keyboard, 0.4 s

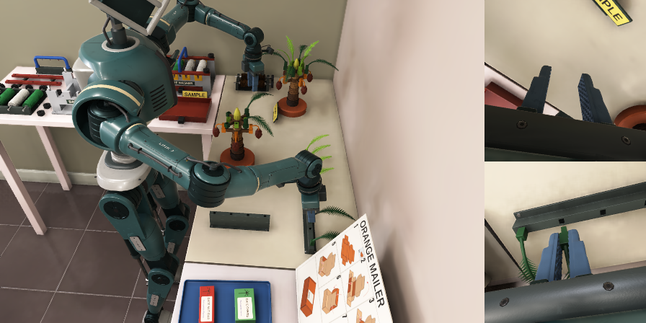R 210 881 751, 17 99 -2, 8 1 100, 10. L 45 812 1392, 0 100 1, 39 1 -92, 35. Base. Camera 1823, 0 66 75, 100 0 0

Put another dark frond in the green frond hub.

R> a47 r46 w42 e12 x10
